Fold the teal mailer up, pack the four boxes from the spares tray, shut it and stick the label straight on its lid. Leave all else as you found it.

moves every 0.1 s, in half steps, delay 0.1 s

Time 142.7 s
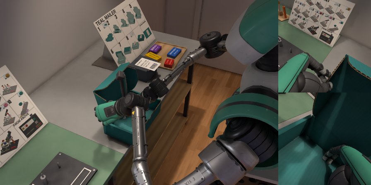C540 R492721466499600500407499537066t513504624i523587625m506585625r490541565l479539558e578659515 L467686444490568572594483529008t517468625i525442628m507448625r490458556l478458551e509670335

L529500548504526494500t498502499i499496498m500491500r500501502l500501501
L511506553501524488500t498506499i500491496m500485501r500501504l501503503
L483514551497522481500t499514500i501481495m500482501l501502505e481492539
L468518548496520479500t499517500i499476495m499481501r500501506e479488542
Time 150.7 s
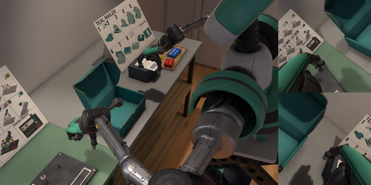C540 R511688511500600500411500545072t515504625i524590626m506591626r490541566l478539559e602641553 L454689407500600500575500434056t515488625i523417625m506418625r491460565l478461559e518632320

hold
hold
hold
hold
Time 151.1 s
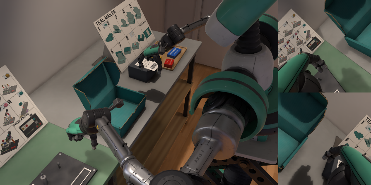C540 R511687511500600500411500545072t515504625i524590625m506591626r490541566l478539559e602641553 L454689407500600500575500434056t515488625i523417625m506418625r491460565l478461559e518632320

hold
R517498538t500499500i500501500
R533500578500502500500
R543500602
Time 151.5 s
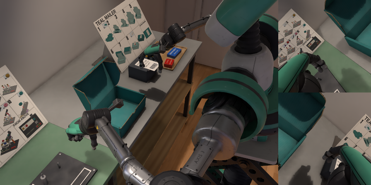C540 R513687516500600500411500545072t515503625i524591626m506591626r490541566l478539559e604640553 L454689407500600500575500434056t515488625i523417625m506418625r491460565l478461559e518632320

R544500599
R543498597500502500500
R542498595
R541498598
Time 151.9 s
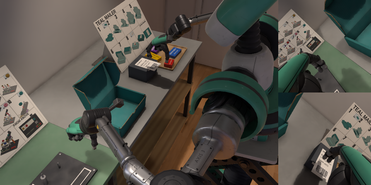C540 R522687536500600500411500546073t515503625i524591626m506591626r490541566l478539559e624635552 L454689407500600500575500434056t515488625i523417625m506418625r491460565l478461559e518632320

R541500598500502500500
R541500598
R543498597500502500500
R543498597
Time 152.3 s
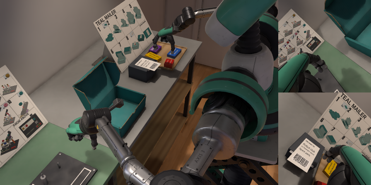C540 R530687556500600500412500547073t515503625i524591626m506591626r490541566l478539559e636631548 L454689407500600500575500434056t515488625i523417625m506418625r491460565l478461559e518632320

R543500597500502500500
R541500598
R540504596
R538520593503502501500e504506500
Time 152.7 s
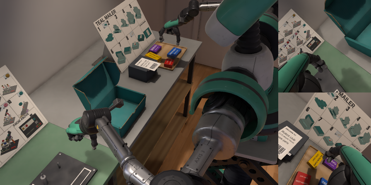C540 R539687576500600500412500547073t515503625i524591626m506591626r490541566l478539559e642629545 L454689407500600500575500434056t515488625i523417625m506418625r491460565l478461559e518632320

R539536590
R538540588500502500500
R537540582500502500500
R524526551
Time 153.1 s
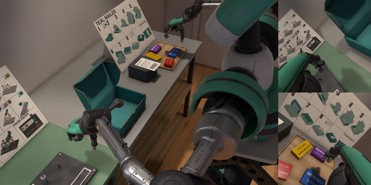C540 R546694595500600500412500548073t515503625i524591626m506591626r490541566l478539559e642630545 L454689407500600500575500434056t515488625i523417625m506418625r491460565l478461559e518632320

R510510520
hold
hold
hold
